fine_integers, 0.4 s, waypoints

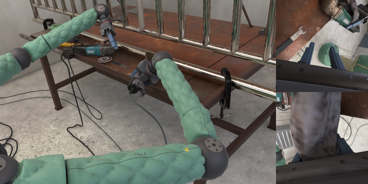R 835 134 44, -4 76 -65, 28 -62 -73, 64. L 917 390 134, -20 -63 -75, -65 -49 58, 40. Camera 81 -756 678, 55 66 -51, 72 -69 -11
83501,13389,4408,-22580,-3456,-1001,6402,91747,38959,13372,22334,-9351,863,3956

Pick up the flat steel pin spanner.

83823,11940,4294,-24349,-6141,-1273,5420,92502,43129,13311,22874,-12942,699,3956
